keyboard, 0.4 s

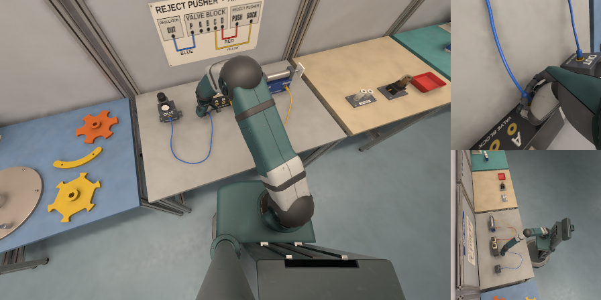R -93 731 604, 38 74 55, -79 57 -23, 2, tips 19 35 106, 19 59 108, 7 45 62. Base. Head 0 64. Camera 1628, 0 90 44, 100 0 0

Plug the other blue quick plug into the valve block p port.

> a2 w7 x2
